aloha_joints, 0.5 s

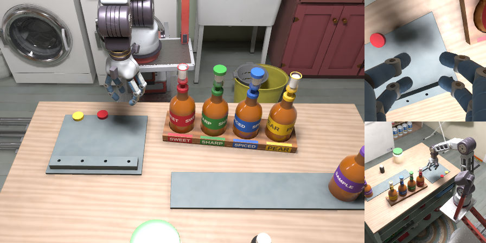R joints 4 10 120 0 49 -67, 712 -31 165, 0 0 -100, 46 89 1, 36, tips 18 -26 147, 18 26 147, -18 26 147, -18 -26 147. Torso joints 399. Base. Camera 1485 74 862, -68 6 -73, 8 100 1
[0.074, 0.177, 2.100, 0.006, 0.860, -1.167, 0.29, 0.018, -0.026, 0.147, 0.018, 0.026, 0.147, -0.018, 0.026, 0.147, -0.018, -0.026, 0.147, 0.399, 0.000, 0.000, 0.000]

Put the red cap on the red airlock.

[0.291, 0.236, 2.294, 0.000, 0.609, -1.380, 0.29, 0.018, -0.026, 0.147, 0.018, 0.026, 0.147, -0.018, 0.026, 0.147, -0.018, -0.026, 0.147, 0.399, 0.000, 0.000, 0.000]
